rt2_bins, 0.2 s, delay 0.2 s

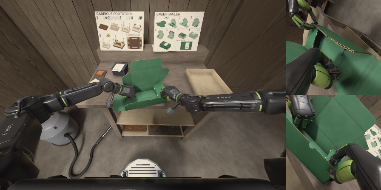R 503 -139 930, 41 11 -90, 78 46 42, 10, tips 16 35 123, 23 57 124, 6 62 123, -10 42 58, -22 41 52. L 541 84 879, 44 -1 -90, 3 100 0, 0, tips 14 -33 124, 22 -44 123, 5 -46 122, -10 -44 56, -22 -42 51. Base. Head 0 49. Camera 97 -1 1408, 66 0 -75, 0 -100 0

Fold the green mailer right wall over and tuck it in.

0 128 129 125 113 132 125 178 128 126 128 128 129 128 128 130 128 128 127 130 128 127 130 128 128 128 128 128 128 255 128 128 128 128 128 128 128 128 128 128 128 128 128 128 128 128 128 128 128 128
